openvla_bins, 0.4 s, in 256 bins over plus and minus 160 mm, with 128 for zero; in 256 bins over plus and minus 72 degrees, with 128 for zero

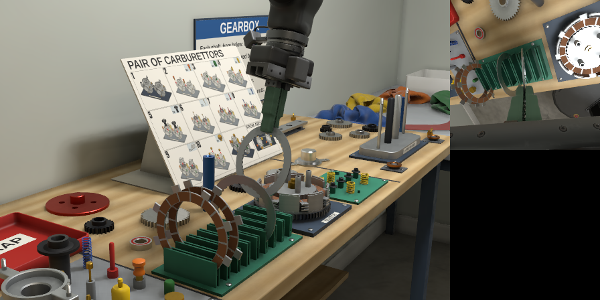R 73 -40 978, -19 98 1, 71 13 69, 1. Base. Camera 394, 1 -97 -26

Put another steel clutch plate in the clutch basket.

162 127 172 94 145 159 1 128 128 128
